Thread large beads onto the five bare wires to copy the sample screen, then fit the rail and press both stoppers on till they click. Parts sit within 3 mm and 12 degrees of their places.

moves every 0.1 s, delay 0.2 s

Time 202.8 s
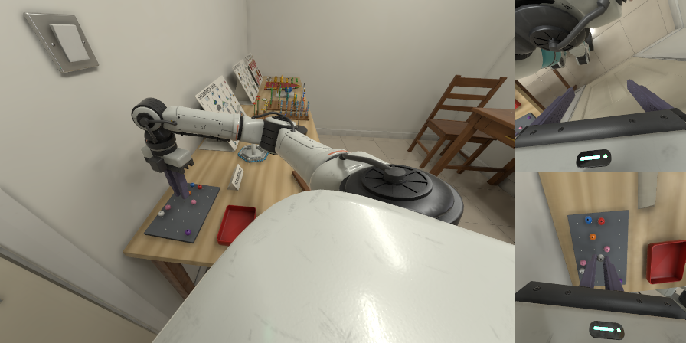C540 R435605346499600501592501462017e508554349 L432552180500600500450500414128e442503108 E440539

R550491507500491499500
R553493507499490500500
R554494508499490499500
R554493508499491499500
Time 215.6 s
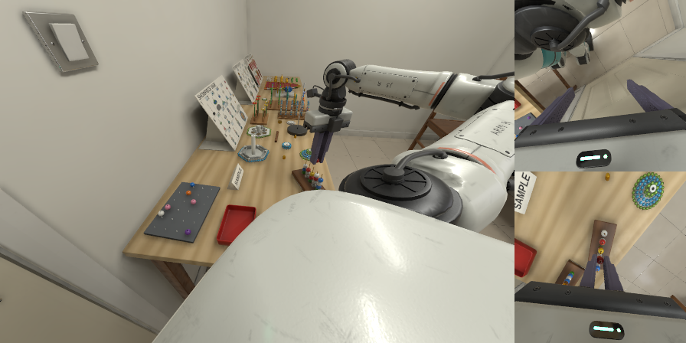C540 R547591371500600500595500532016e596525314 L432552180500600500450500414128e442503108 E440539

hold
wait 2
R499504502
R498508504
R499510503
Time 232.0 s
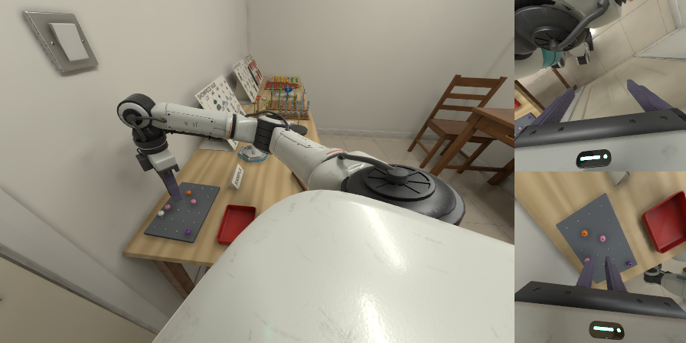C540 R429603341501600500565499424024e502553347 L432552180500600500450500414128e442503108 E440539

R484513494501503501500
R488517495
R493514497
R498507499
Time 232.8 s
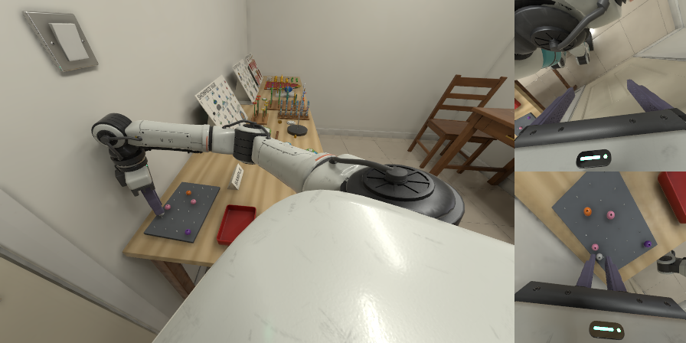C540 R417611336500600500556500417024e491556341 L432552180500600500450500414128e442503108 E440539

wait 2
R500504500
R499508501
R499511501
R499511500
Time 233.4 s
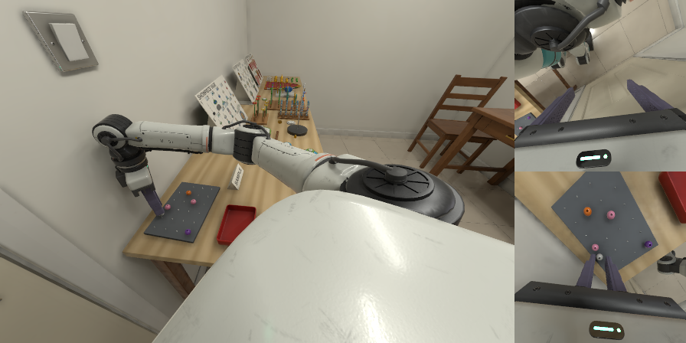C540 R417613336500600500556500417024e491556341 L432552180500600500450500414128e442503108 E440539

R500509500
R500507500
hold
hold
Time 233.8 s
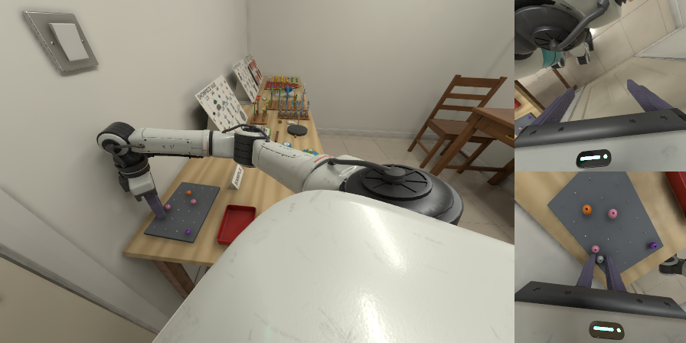C540 R417617336500600500556500417024e491558341 L432552180500600500450500414128e442503108 E440539

R500500500500500500491
hold
hold
hold
R500501500500500500497
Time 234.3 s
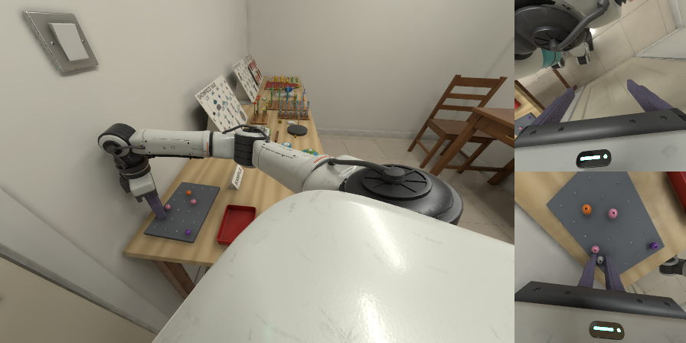C540 R417617336500600500556500417016e491558341 L432552180500600500450500414128e442503108 E440539

hold
hold
R500492500
R501482501
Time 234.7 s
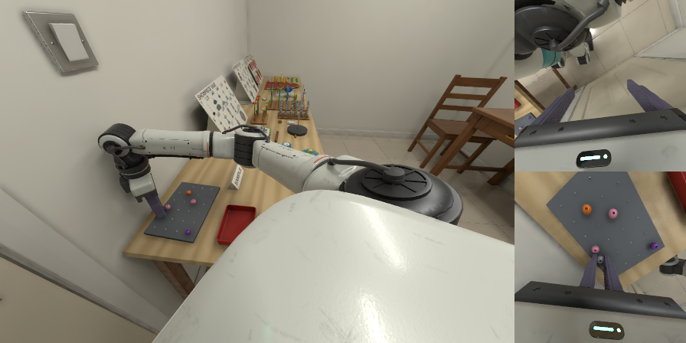C540 R417617336500600500556500417016e491558341 L432552180500600500450500414128e442503108 E440539

R505469502
R511463504
R515471505500497500500
R519483506499494500500
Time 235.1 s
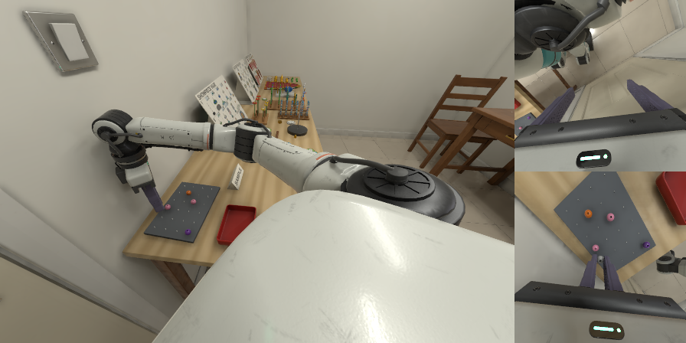C540 R419607337500600500556500417016e492555342 L432552180500600500450500414128e442503108 E440539

R530490509499489499500
R541492513500486499500
R548493516500485500500e547488517
R551494516500485500500e554485515
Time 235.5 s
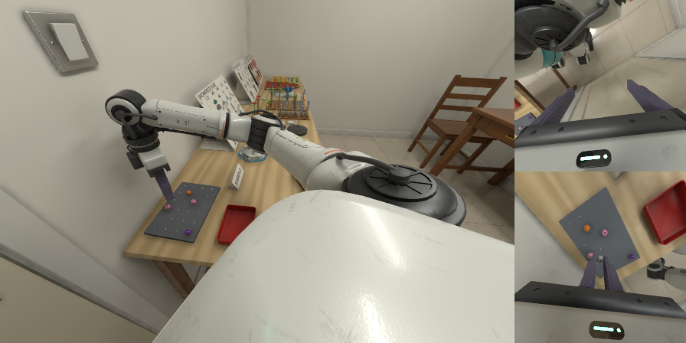C540 R430600341500600500566500425016e500551346 L432552180500600500450500414128e442503108 E440539

R552493516499485500500
R551494516499484499500
R551494517499484499500
R551494517500485499500
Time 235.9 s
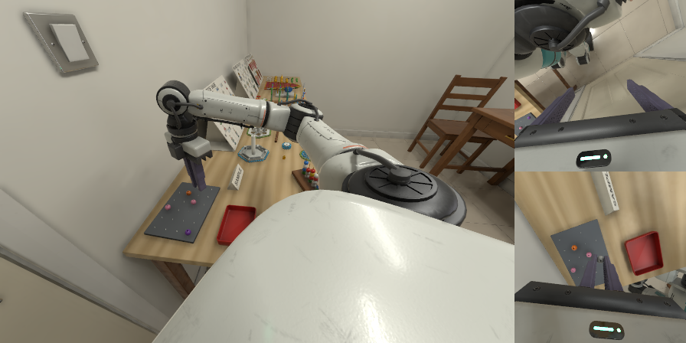C540 R453597348499600500582501442016e523547353 L432552180500600500450500414128e442503108 E440539

R551494516500485499500
R551493516499485499500
R552494516499485500500
R552494517500485500500
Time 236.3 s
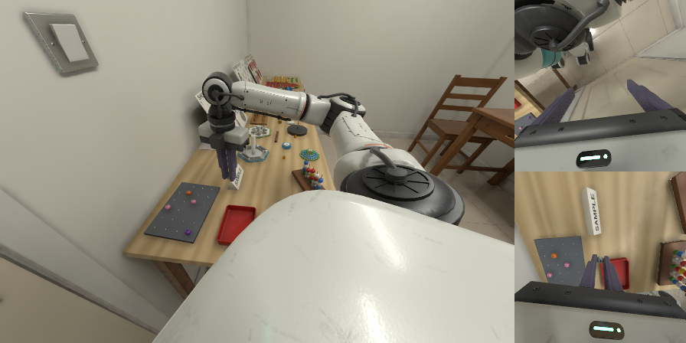C540 R476594355500600500593500464016e546543351 L432552180500600500450500414128e442503108 E440539

R551493517500485499500
R551493516500485499500
R551494516500485500500
R551494516500485500500
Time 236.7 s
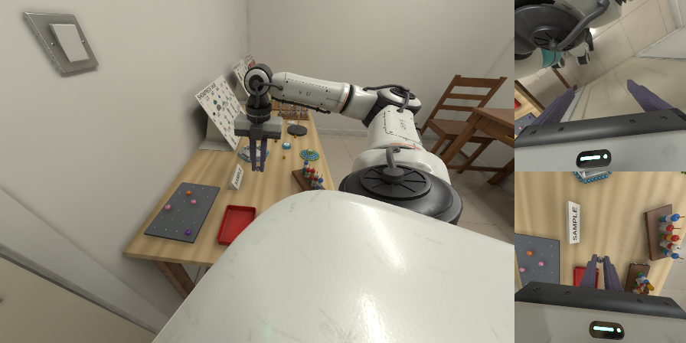C540 R499591363500600500599500486016e568537343 L432552180500600500450500414128e442503108 E440539

R551494517500485499500
R551494517500485499500
R548494516500484500500
R544494514501485500500e517499480
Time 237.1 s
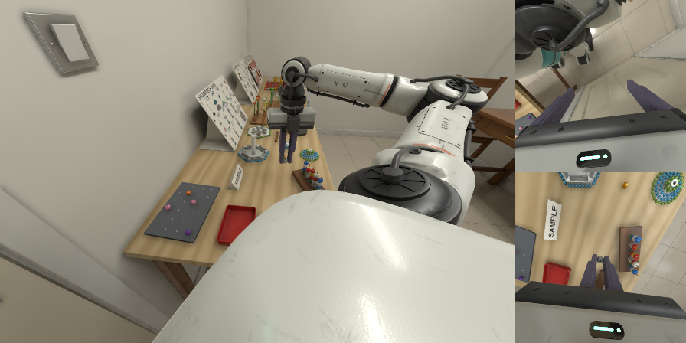C540 R522589370500600500600500509016e583530331 L432552180500600500450500414128e442503108 E440539

R533497511501488500500e511500486
R522501508500491499500e506499492
R518507506500495499500
R517511506
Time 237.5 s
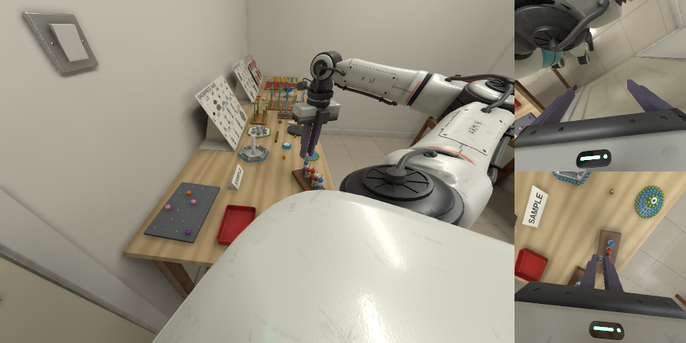C540 R539587375499600500596501530016e591528322 L432552180500600500450500414128e442503108 E440539

R511510503
R503506501
hold
hold
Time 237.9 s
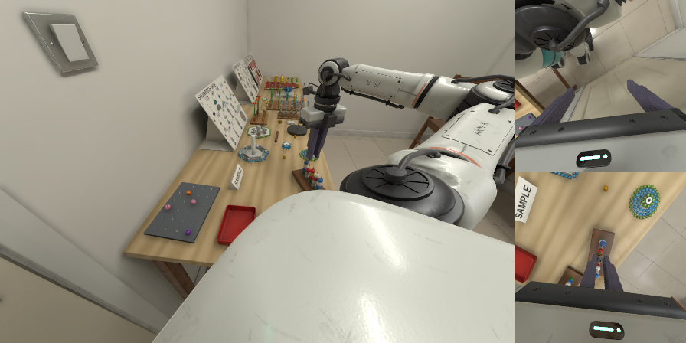C540 R545591377500600500595500532016e593528319 L432552180500600500450500414128e442503108 E440539

R500500500
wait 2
R500504501
R500508502
R499510502
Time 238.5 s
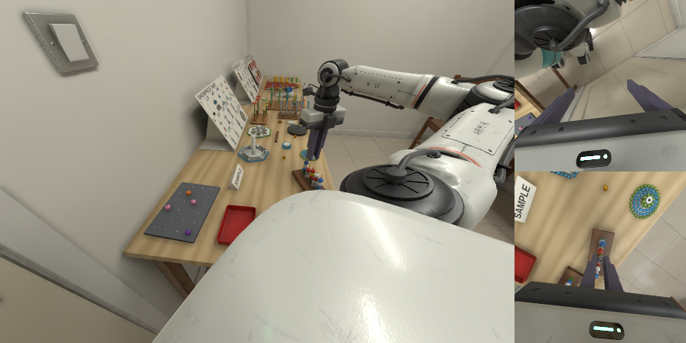C540 R545591377500600500595500532016e593528319 L432552180500600500450500414128e442503108 E440539

R500511501
R500509501
R500508500
R500511500
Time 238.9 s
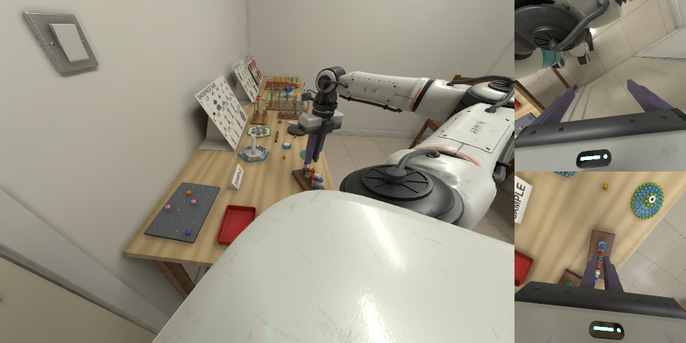C540 R545596378500600500595500532016e592528320 L432552180500600500450500414128e442503108 E440539

R500514500
R500512500
R500507500
R500503500
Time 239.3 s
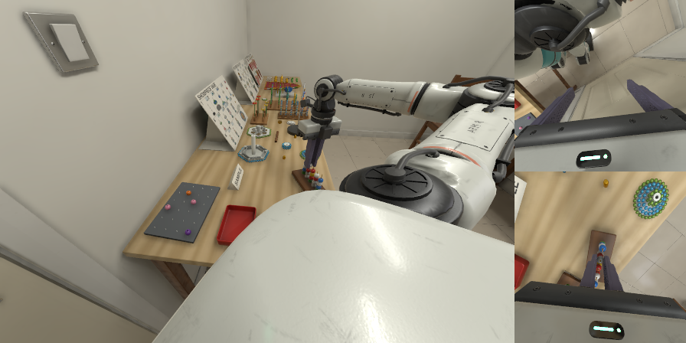C540 R545601378500600500595500532016e592528320 L432552180500600500450500414128e442503108 E440539

R500501500
hold
hold
R500500500500499500508
hold
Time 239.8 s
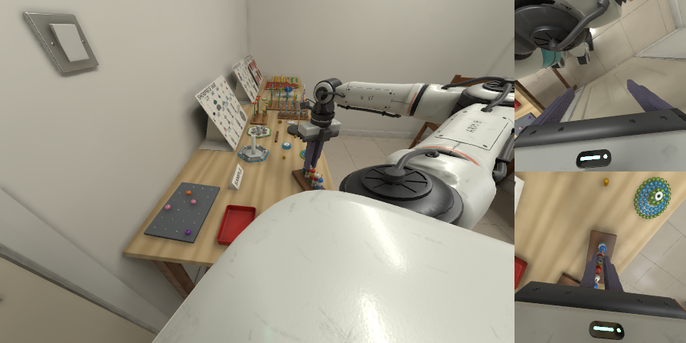C540 R545602378500600500595500532016e592528320 L432552180500600500450500414128e442503108 E440539

R500500500500500500500
hold
hold
hold
R500494500
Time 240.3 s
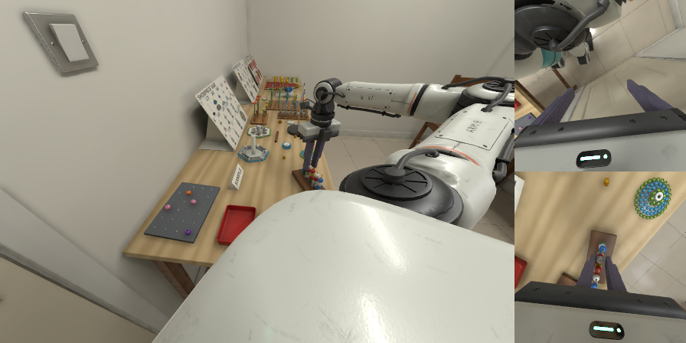C540 R544602378500600500594500533024e592528320 L432552180500600500450500414128e442503108 E440539

R500487500
R500477500e500501500
R499469500500500500512e500503501
R494471498
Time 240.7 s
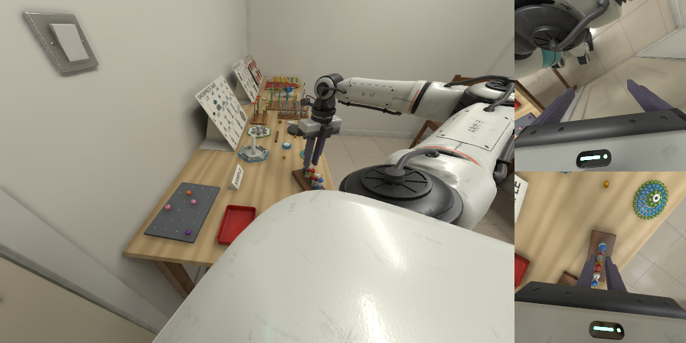C540 R545598378500600500594500533024e592528320 L432552180500600500450500414128e442503108 E440539

R489478497500499500500
R487486497499494499500
R487492497499490500500
R480495495500487500500
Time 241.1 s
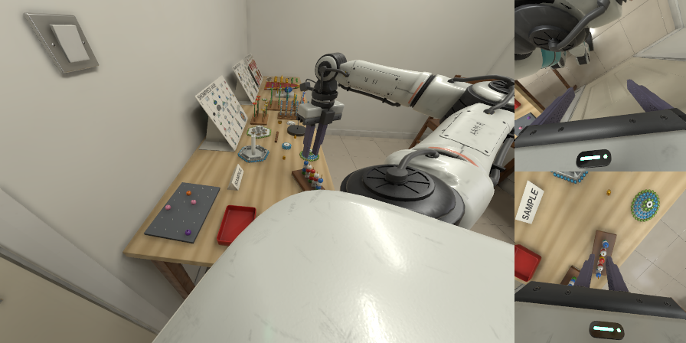C540 R541587377500600501594500534036e592529321 L432553180500600500450500414128e442503108 E440539

R471496492500484500500
R466496491500482500500
R465495491500482500500
R465495491500483500500
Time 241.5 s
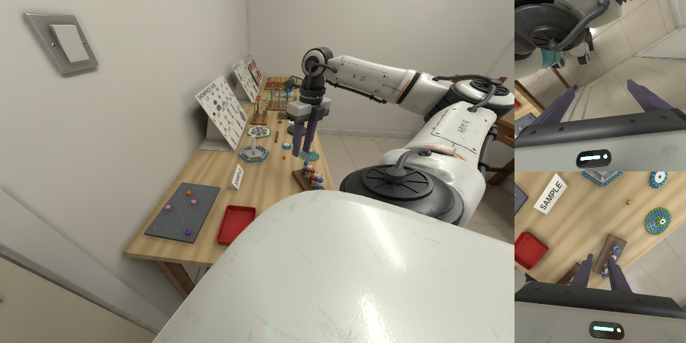C540 R531584374500600500584500554036e588529326 L432553180500600500450500414128e442503108 E440539

R466496491499483500500
R466496492499483500500
R468496492500484501500
R474497493500486501500
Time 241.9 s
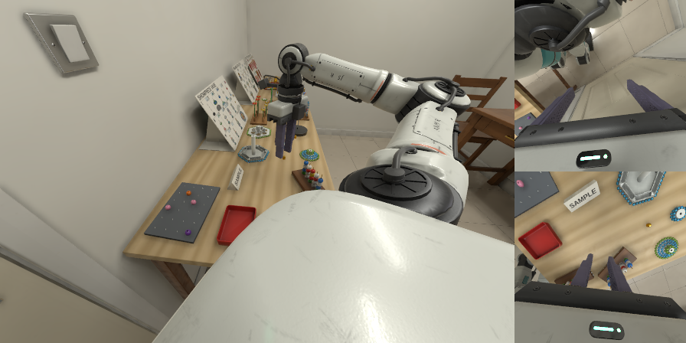C540 R515582370501600500566500575036e580532334 L432553180500600500450500414128e442503108 E440539

R480497495500489500500
R486498497500493500500
R491499498500496500500
hold
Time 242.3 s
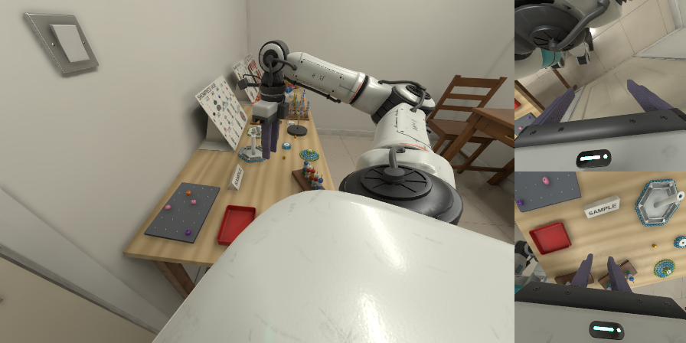C540 R504581368500600500550500586036e572535341 L432553180500600500450500414128e442503108 E440539

R499500500
R500500500
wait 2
B498500503
B495500507
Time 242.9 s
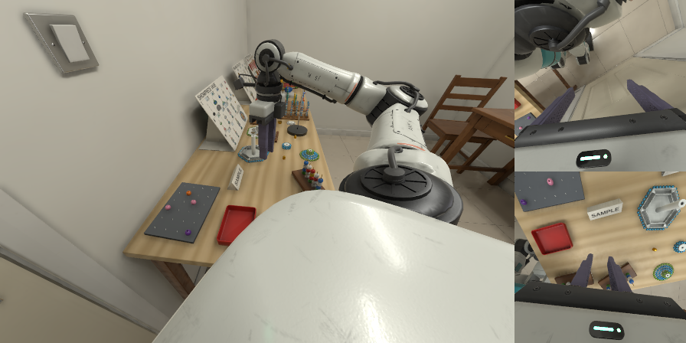C540 R503581367500600500548500587036e570536342 L432553180500600500450500414128e442503108 E440539

B492500511
B490500516
B487500521
R499500500 B483499526
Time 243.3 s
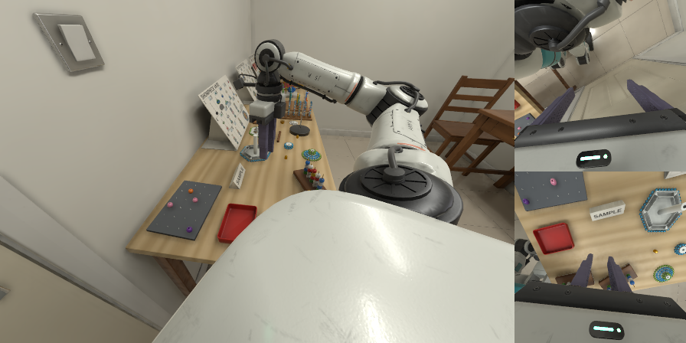C540 R503581367500600500549500587036e570536342 L432553180500600500450500414128e441503109 E440539

L501500499 B480499530
B478499534
B475499539
B473499543
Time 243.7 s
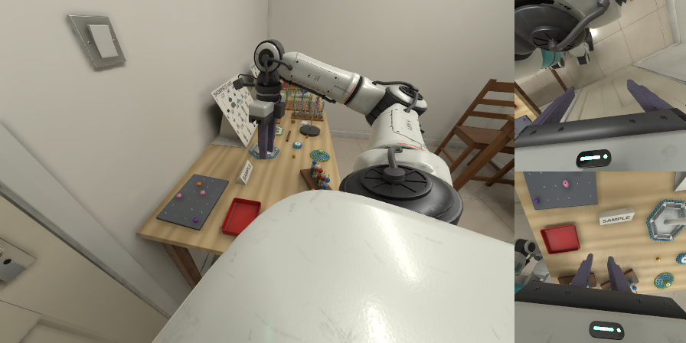C540 R502581367500600500549500587036e570536342 L432552180500600500450500414128e440503109 E440539

B470499547
B467499551
B465498554
R500500499 B463498558
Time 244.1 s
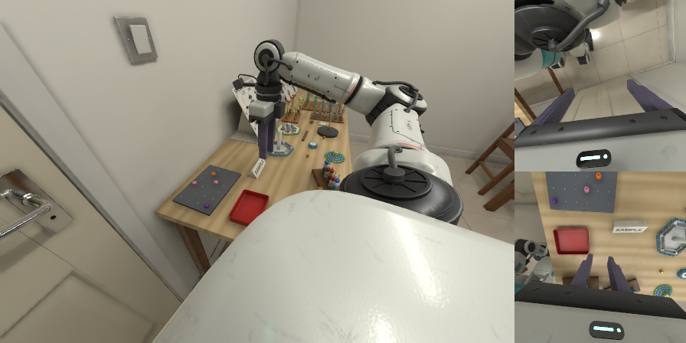C540 R503581367501600500549500587036e570536342 L432553180500600500450500414128e438503110 E440539

B461498561
B459498565
B456497568
R500500501 B454497570
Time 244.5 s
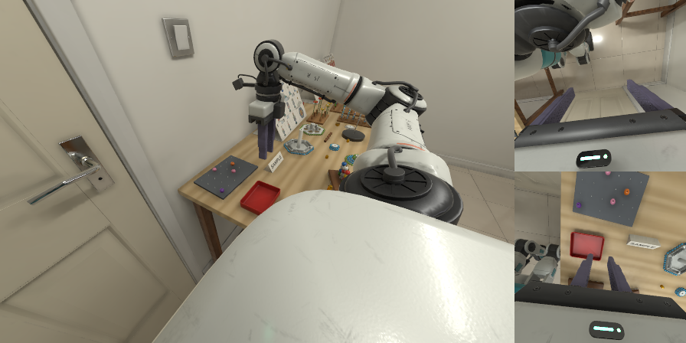C540 R502581367501600500549500587036e571536342 L432553180500600500450500414128e437504111 E440539

B453497572
B452497575
L500500499 B451496577
R500500500 B450496579
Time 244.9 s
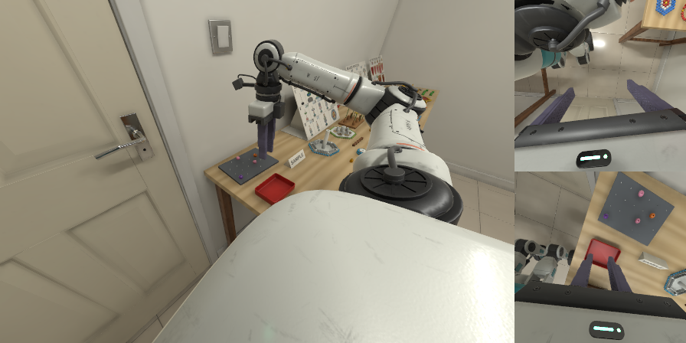C540 R502581368501600500549500587036e571536342 L432553180500600500450500414128e437504111 E440539

R500500500 B449496580
B448496582
B447496583
B446496583
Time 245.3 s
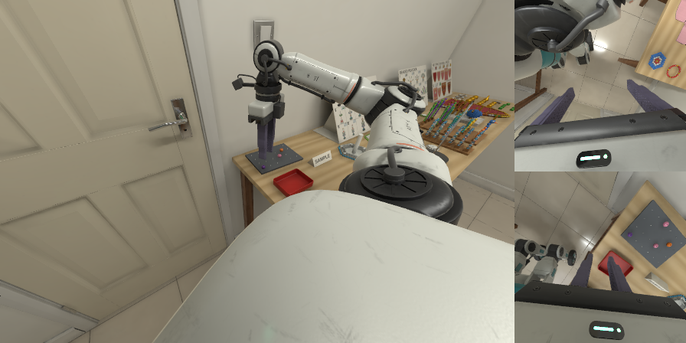C540 R502581367501600500549500587036e571536342 L432553180500600500450500414128e436504111 E440539

B446496584
B446496584
B446496584
B446496584
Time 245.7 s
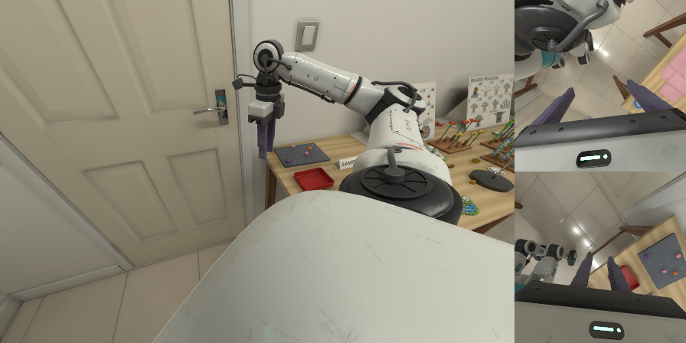C540 R502581367501600500549500587036e571536342 L432553180500600500450500414128e436504111 E440539

B447496583
B448496582
B448496581
B448496580
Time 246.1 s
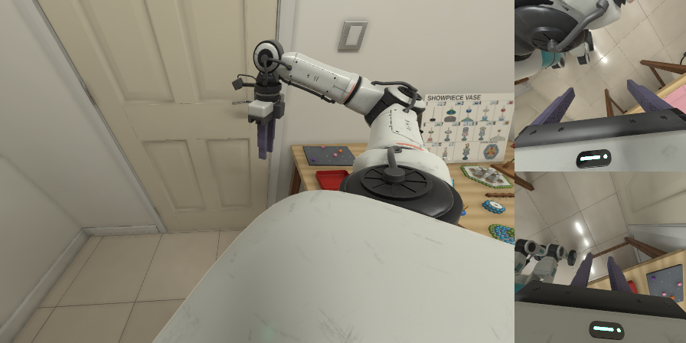C540 R502581367501600500549500587036e570536342 L432553180500600500450500414128e436504111 E440539

B450496578
B451496576
B453497574
B454497572
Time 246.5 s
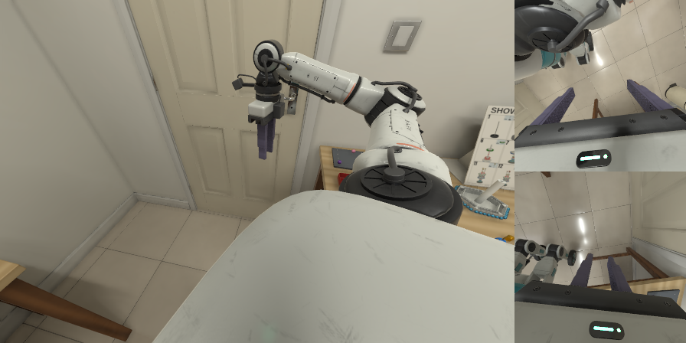C540 R502581367501600500549500587036e570536342 L432553180500600501450500414128e436504111 E440539

B456497570
B457498567
L500500501 B459498563
B461498560
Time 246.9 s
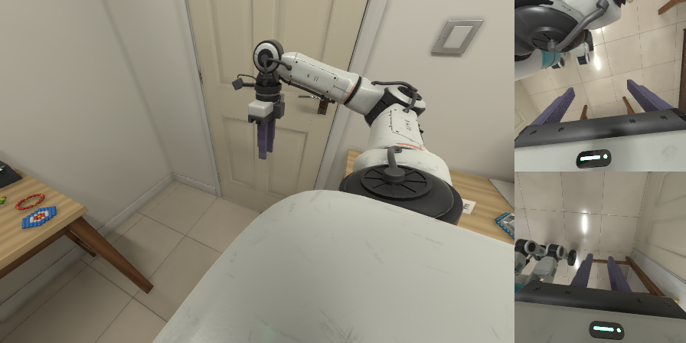C540 R502581367501600500549500587036e570536342 L432553180500600500450500414128e437504111 E440539

B464498557
B466498553
R500500500 B469498549
R501500500 B471499545
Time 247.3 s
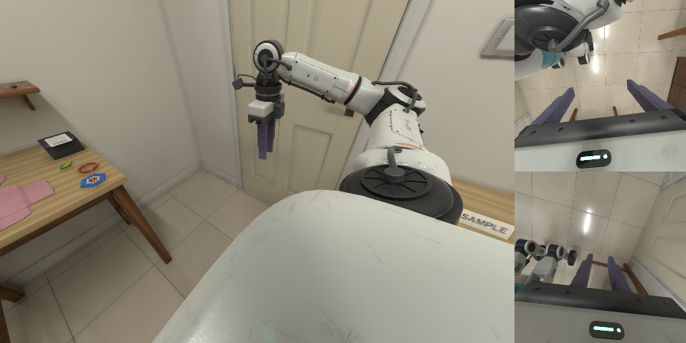C540 R502581367501600500549500587036e570536342 L432553180500600500450500414128e438504110 E440539

B473499541
B476499537
L500500501 B479500533
B482500529
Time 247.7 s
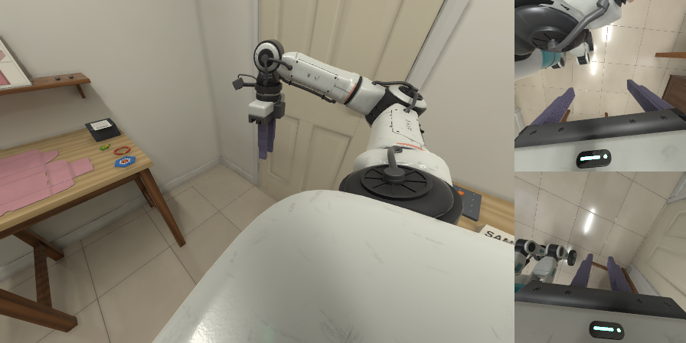C540 R502581367501600500549500587036e570536342 L432553180500600500450500414128e439504109 E440539

R500500500 B485500524
B488500519
B491500514
R501500500 B494500510
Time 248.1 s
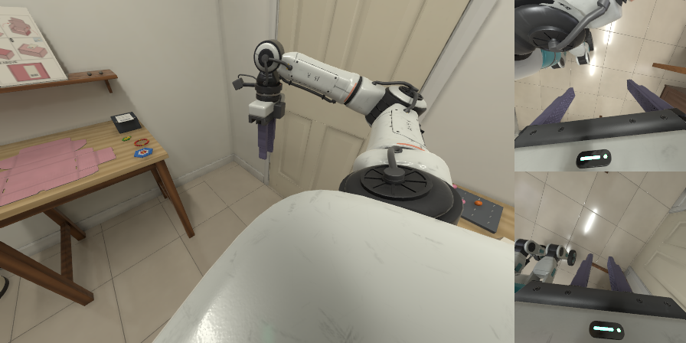C540 R502581367500600500549500587036e570536342 L432553180500600500450500414128e441504109 E440539

B496500505
B499500500
B500500494
B500500488
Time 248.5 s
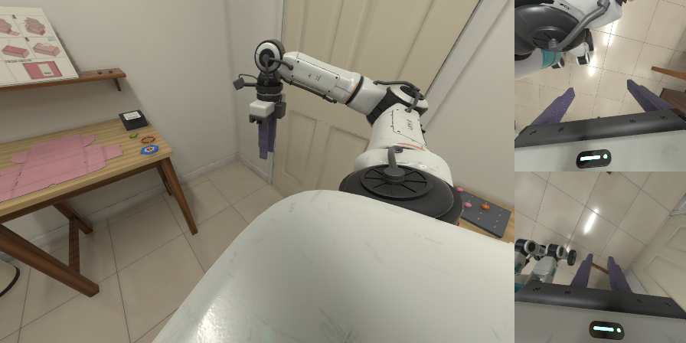C540 R503581367500600500548500587036e570535342 L432553180500600500450500414128e442504108 E440539

B500500482
B500500476
L499500501 B500500470
B500500465
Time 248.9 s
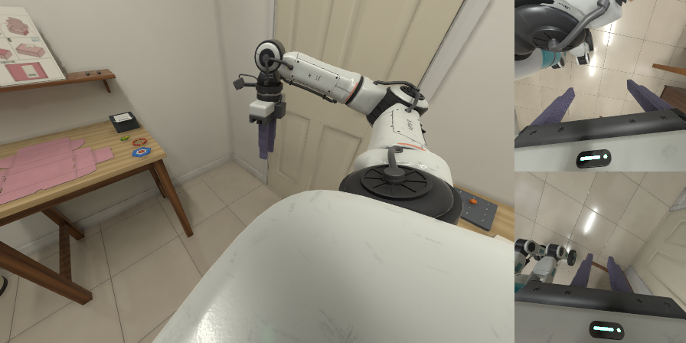C540 R503581367500600500549500587036e568535343 L432553180500600500450500414128e443503107 E440539

R501500501 B500500459
B500500454
B500500449
B500500444
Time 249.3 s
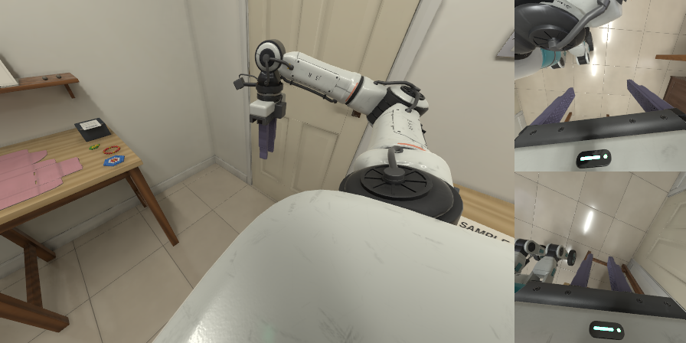C540 R503581368500600500549500587036e568535343 L432553180500600500450500414128e444503107 E440539

B500500439
R501500500 B500500435
L500500501 B500500432
B500500429
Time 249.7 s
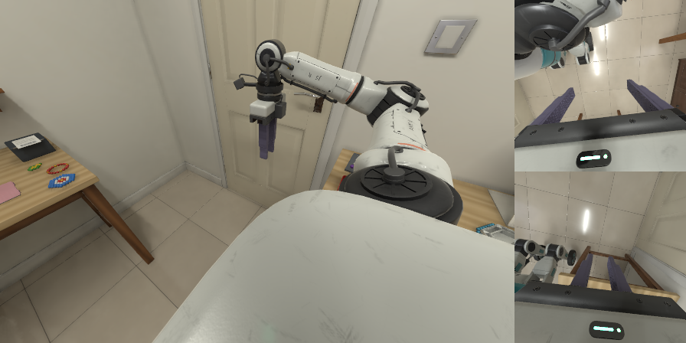C540 R503581368500600500549500587036e567535343 L432553180500600500450500414128e445503106 E440539

B500500426
B500500423
B500500421
B500500419
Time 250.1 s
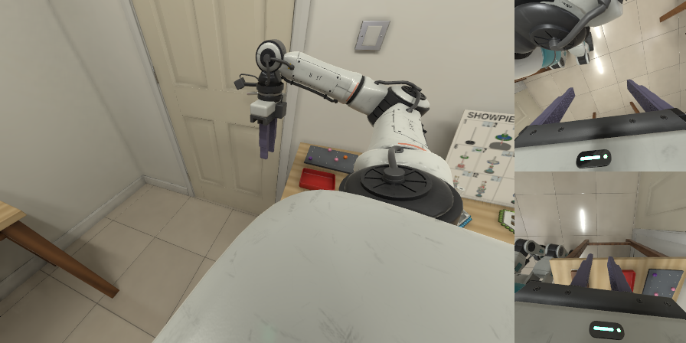C540 R503581368500600500549500587036e566535343 L432553180500600500450500414128e445503106 E440539

B500500418
B500500418
B500500418
B500500418
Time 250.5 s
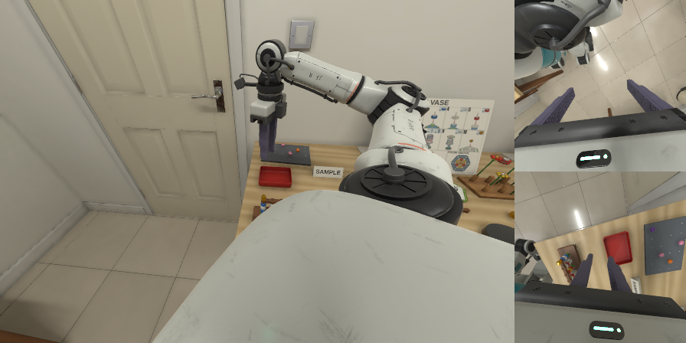C540 R503581368500600500549500587036e566535343 L432553180500600500450500414128e446503106 E440539

B500500418
B500500419
B500500421
B500500423
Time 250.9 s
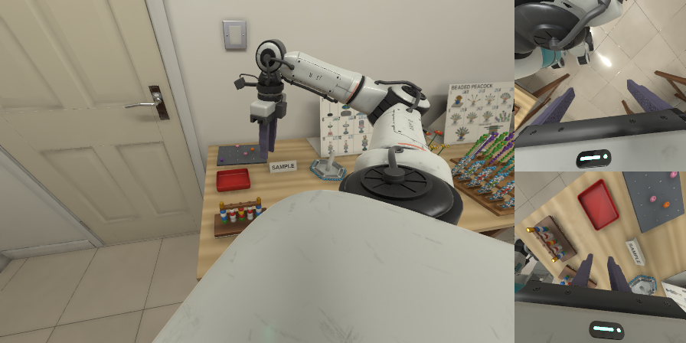C540 R503581368500600500549500587036e566535343 L432553180500600500450500414128e446503106 E440539

B500500426
B500500429
B500500432
B500500435
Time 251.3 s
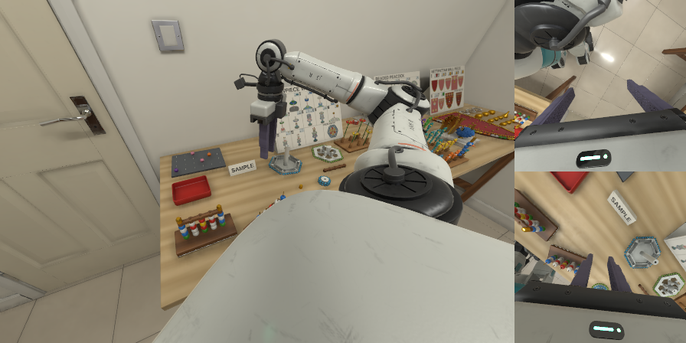C540 R503581368500600500549500587036e567535343 L432553180500600500450500414128e445503106 E440539

B500500439
B500500444
B500500449
B500500454
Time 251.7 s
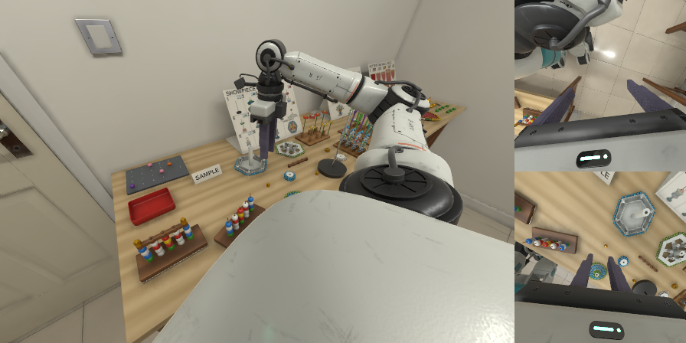C540 R503581368500600500549500587036e567535343 L432553180500600500450500414128e444503107 E440539

R499500499 L500500499 B500500459
B500500464
B500500470
B500500476
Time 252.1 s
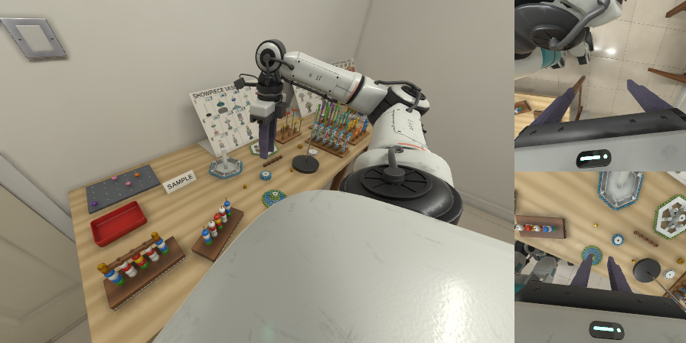C540 R503581367500600500549500587036e568535342 L432553180500600500450500414128e444503107 E440539

B500500481
B500500487
R499500500
hold
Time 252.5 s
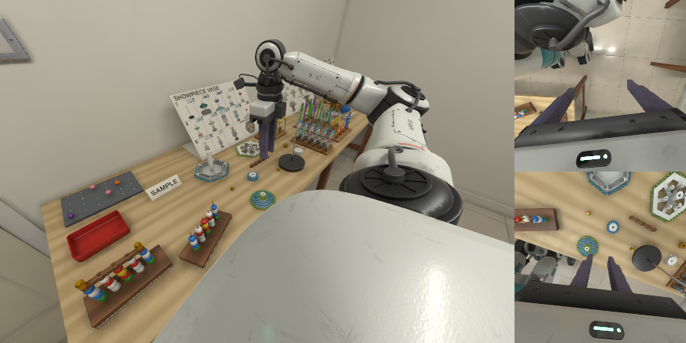C540 R503581367500600500548500587036e569535342 L432553180500600500450500414128e443503108 E440539

hold
hold
hold
R500500503500499500500
R499500507500497500500
